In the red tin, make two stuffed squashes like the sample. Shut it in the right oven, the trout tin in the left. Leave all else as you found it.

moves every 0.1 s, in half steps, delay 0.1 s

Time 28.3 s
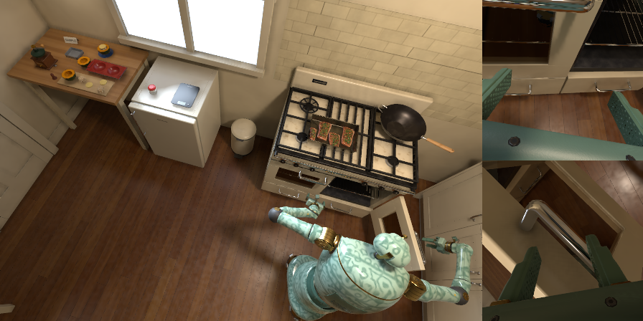C564 R825936317461586534566552445052e807882238 L654947395539564566586500449110e565886347

R500450498e487474505 L500448500e499460494
R500448498e489470505 L500446500e497458494
R498456500500500500500e489472505 L498454498e499464494
R498462502e489472505 L498462500e499468492
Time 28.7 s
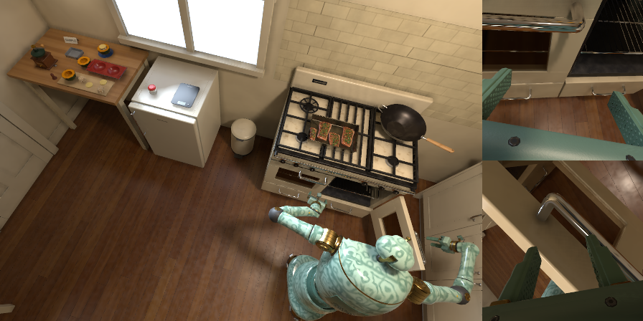C564 R825925317461586534566552445052e805876239 L654936395539564567586500449110e565878345

R500466498e489472505 L500466500e501472492
R500462500e489470505 L500464498e501470492
R500462500e489470507 L500462498e501468492
R498462500e489470507 L500462500e501468492
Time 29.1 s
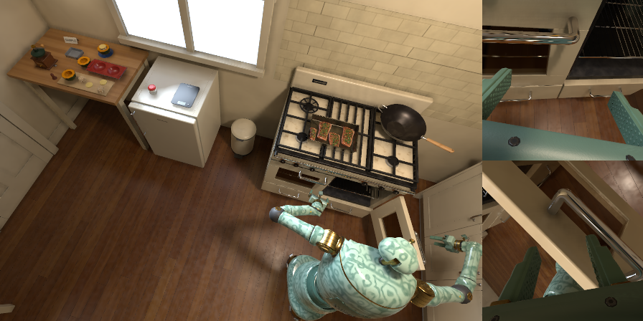C564 R825916317461586534566552445052e803870241 L654928395539564567586500449110e565871344

R500464498e489468507 L500462500e501468492
R500462500e489466507 L498462498e501466494
R500464500e489468509 L498464500e501466494
R498464500e489468509 L500464500e501466494
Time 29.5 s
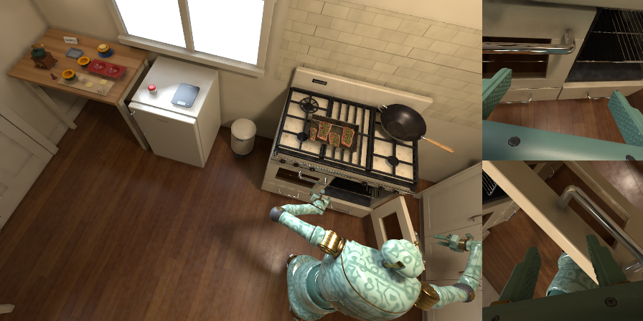C564 R825908317461586534566552445052e800863242 L654919395539564567586500449110e565864342

R500464500e487468511 L500464500e502466496
R500470500e487470513 L500470498e503468494
R500484500e487480513 L500482500e505478494
R498496500498500500500 L498496500
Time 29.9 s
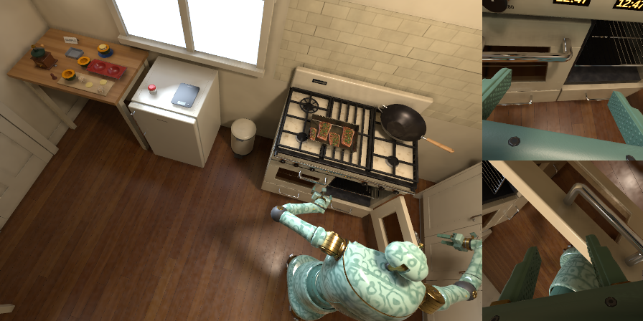C564 R825902317461586534566552445052e797856245 L654913395539564567586500449110e565857341

R498502500
L500500498
hold
hold
